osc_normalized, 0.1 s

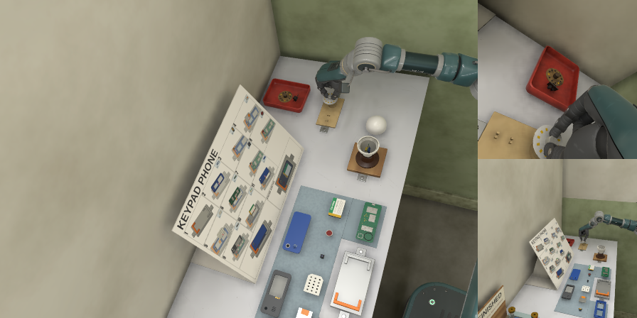R 598 -405 53, 0 0 -100, 100 -6 0, 0, tips 15 35 124, 16 57 126, 7 45 64, -10 41 57, -21 41 51. Base. Camera 249 381 1148, 39 -38 -84, -87 -45 -20

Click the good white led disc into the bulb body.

[-0.001, -0.002, 0.026, 0.000, 0.000, 0.000, 1.00, 0.000, 0.000, 0.000, 0.000, 0.000, 0.000, 0.000, 0.000, 0.000, 0.000, 0.000, 0.000, 0.000, 0.000, 0.000, 0.000, 0.000, 0.000]
